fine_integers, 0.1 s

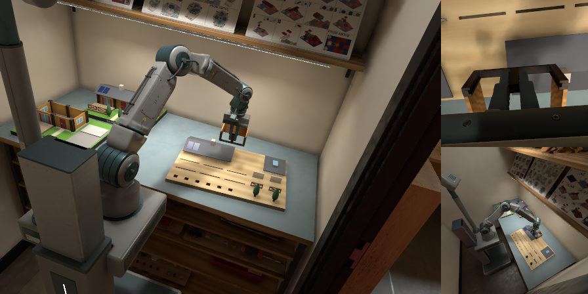R 581 -253 149, 1 0 -100, -9 100 0, 12. Base. Camera -570 -437 854, 82 17 -55, 29 -94 15
58054,-25300,14887,-1378,31276,-21,1165,0,0,0

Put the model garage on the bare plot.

56844,-20151,15824,-1281,31318,17,0,0,0,-4
